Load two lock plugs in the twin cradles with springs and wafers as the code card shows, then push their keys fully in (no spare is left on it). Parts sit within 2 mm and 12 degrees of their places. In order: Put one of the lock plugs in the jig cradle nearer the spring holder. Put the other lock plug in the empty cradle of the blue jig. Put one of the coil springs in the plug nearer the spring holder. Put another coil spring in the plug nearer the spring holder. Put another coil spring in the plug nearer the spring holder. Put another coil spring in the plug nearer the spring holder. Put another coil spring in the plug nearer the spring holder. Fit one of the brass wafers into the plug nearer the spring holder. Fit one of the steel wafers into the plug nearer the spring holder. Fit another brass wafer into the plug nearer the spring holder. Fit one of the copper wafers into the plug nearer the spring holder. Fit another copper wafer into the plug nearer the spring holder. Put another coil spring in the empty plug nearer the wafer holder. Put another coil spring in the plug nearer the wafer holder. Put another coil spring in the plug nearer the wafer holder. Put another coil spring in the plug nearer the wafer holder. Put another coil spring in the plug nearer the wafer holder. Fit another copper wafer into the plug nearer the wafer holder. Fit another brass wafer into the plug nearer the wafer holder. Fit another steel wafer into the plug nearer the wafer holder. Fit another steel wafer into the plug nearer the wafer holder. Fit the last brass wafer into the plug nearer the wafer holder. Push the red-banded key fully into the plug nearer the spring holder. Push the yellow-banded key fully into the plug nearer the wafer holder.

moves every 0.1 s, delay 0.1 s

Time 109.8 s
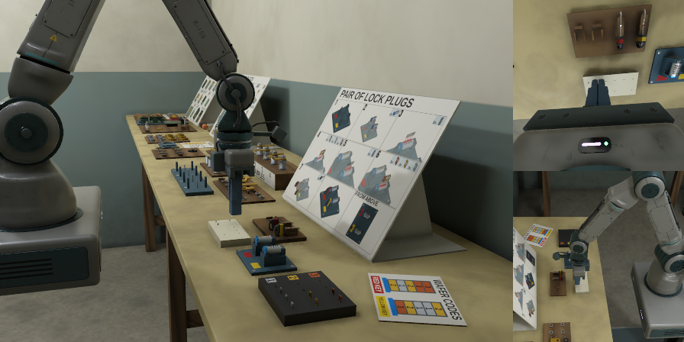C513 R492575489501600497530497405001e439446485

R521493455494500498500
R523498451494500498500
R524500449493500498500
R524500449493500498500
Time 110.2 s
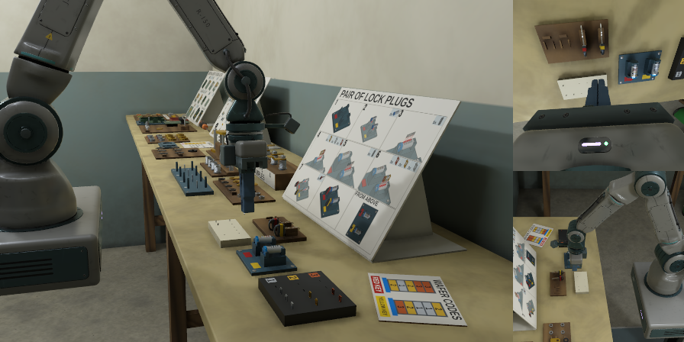C513 R500571471504599488529487405001e442446482

R522500454494500498500
R519500459494500498500
R515504467493500498500
R511508477493500498500
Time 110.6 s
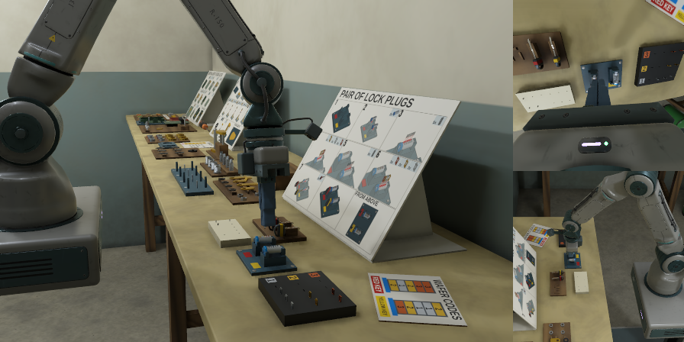C513 R508571454506598481529480407001e447449480

R506510487494500498500
R503509493494500498500
R501506497
R500504499498500499500
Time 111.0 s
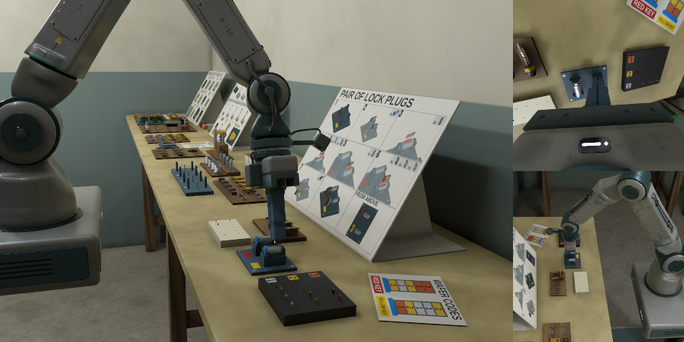C513 R511575447509595471528470409001e452452483

hold
R499502500
hold
R499501499
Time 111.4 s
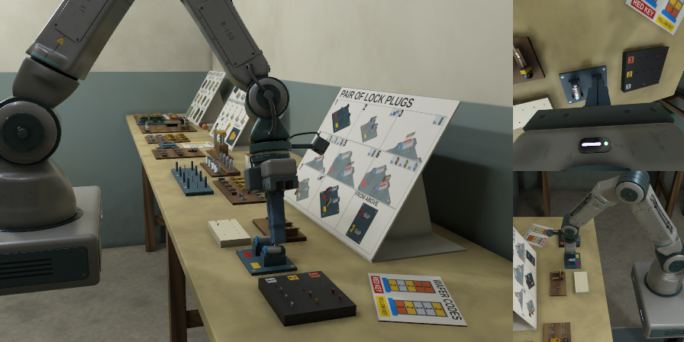C513 R511576447509595470528469409001e452453484

R499501499
hold
hold
hold
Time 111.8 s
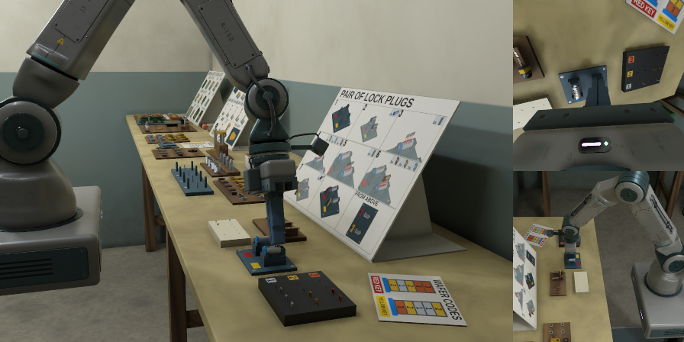C513 R511576447509595470528469409001e452453484

R501500500
hold
hold
hold
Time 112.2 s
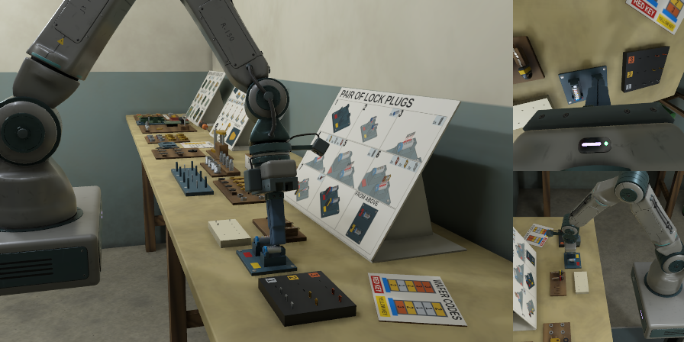C513 R511576447509595471528469409001e452453484

R500500500500500500511
hold
hold
hold
hold
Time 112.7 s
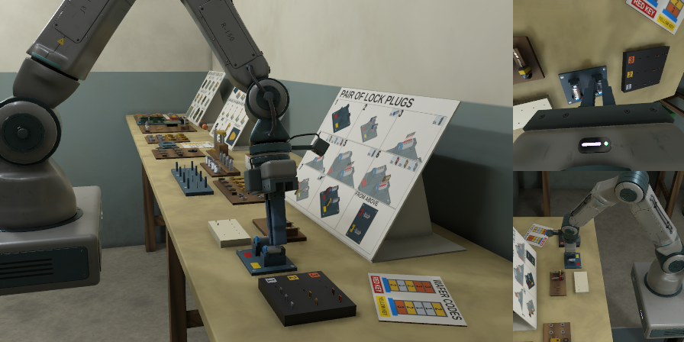C513 R511576447509595471528469409011e452453484

hold
R500495500
R499490502
R493487510502500501500
R485488521505500502500
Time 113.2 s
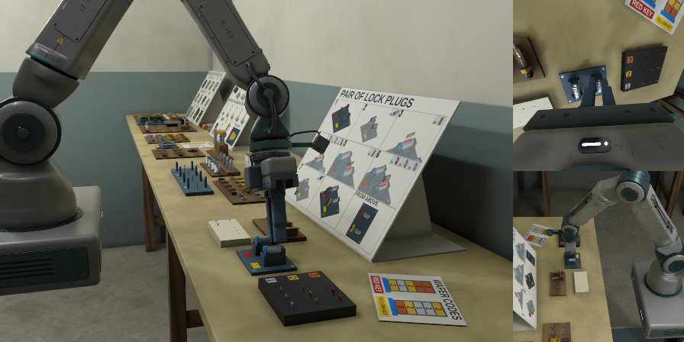C513 R511574447509595471528469409011e451452483

R478493534506500502500
R472497543506500502500
R468500549506500502500
R467500550506500502500
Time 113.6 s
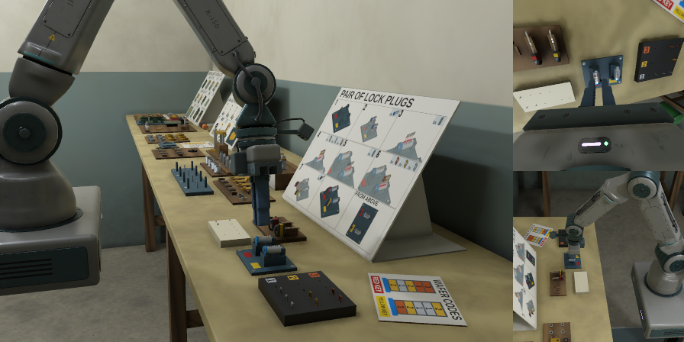C513 R503571459507597477529476407011e442447483

R468500549506500502500
R470502547507500502500
R474507539507500502500
R480514529507500503500
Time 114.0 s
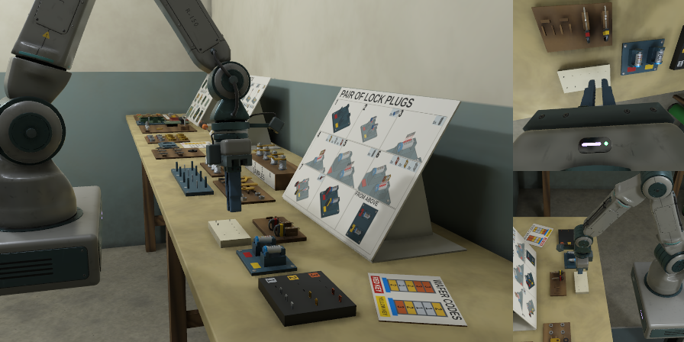C513 R490571479505599486529485406011e433444485

R489520518506500502500
R496522508506500502500
R499517502506500502500
R500511501507500502500e513505494
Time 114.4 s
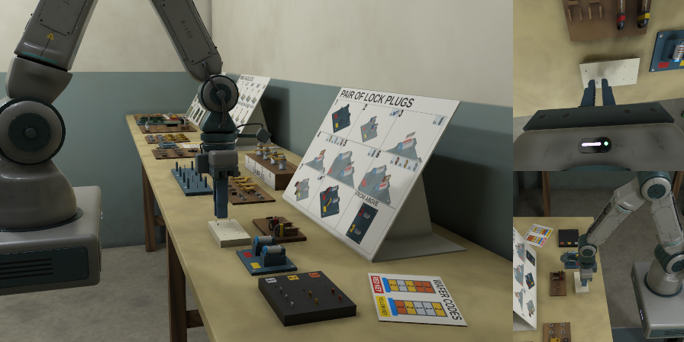C513 R485579488502600495530495405011e439446486

R500505501e507502496
hold
hold
hold
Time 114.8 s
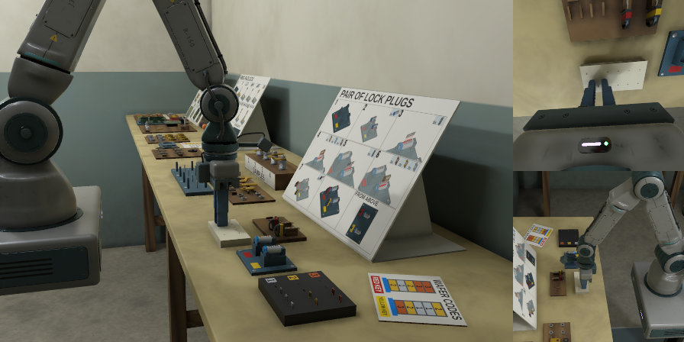C513 R485581488500600500530500405011e440446485

R500500500
hold
hold
R500500500500500500488
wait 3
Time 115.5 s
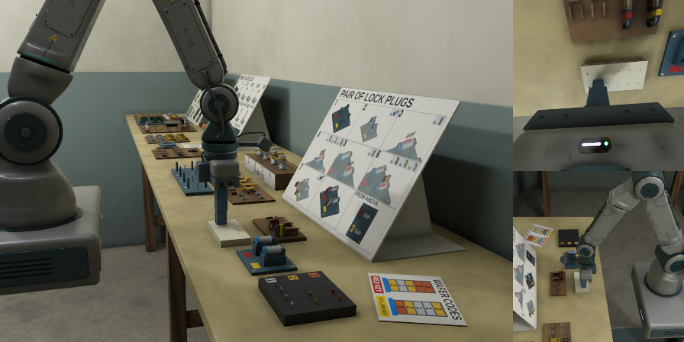C513 R485581488500600500530500405000e440446485

hold
hold
hold
hold
